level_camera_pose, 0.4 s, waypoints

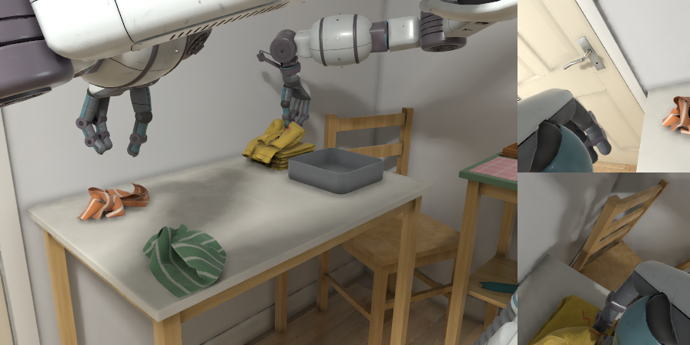R 100 313 1510, -22 96 -19, 72 29 63, 0, tips 20 51 152, 33 67 155, 5 66 154. L -259 214 846, -10 99 2, 98 10 -20, 36, tips 21 -30 153, 30 -86 155, 6 -86 154. Camera 439, 0 30 95, 100 0 0
R525578627478596481572529563000t500500500i500500500m500500500 L435554461490599502598510480036t500500500i500500500m500500500

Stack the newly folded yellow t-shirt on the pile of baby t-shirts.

R529582631479596481572528563000t506533484i495476488m502489494 L435553461490599502598510480036m500501500
